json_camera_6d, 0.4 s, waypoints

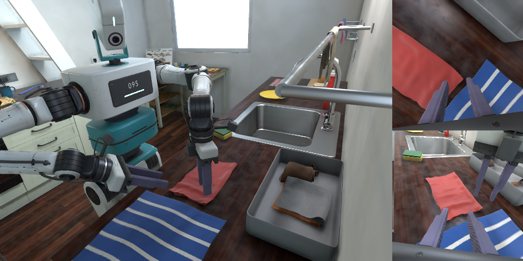R -111 153 709, 77 27 58, 48 35 -81, 42. L 28 170 700, 6 90 43, 25 41 -88, 39. Base. Camera 1444, -6 -90 -44
{"right": {"position": [-0.111, 0.153, 0.709], "rotation": [0.420, -0.897, -0.136, 0.480, 0.347, -0.806], "gripper": 0.042}, "left": {"position": [0.028, 0.170, 0.700], "rotation": [0.966, -0.162, 0.199, 0.249, 0.407, -0.879], "gripper": 0.039}, "base": [0.000, 0.000, 0.000]}

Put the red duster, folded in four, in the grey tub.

{"right": {"position": [-0.113, 0.153, 0.709], "rotation": [0.417, -0.896, -0.153, 0.479, 0.359, -0.801], "gripper": 0.042}, "left": {"position": [0.025, 0.174, 0.696], "rotation": [0.969, -0.159, 0.190, 0.240, 0.416, -0.877], "gripper": 0.039}, "base": [0.000, 0.000, 0.000]}
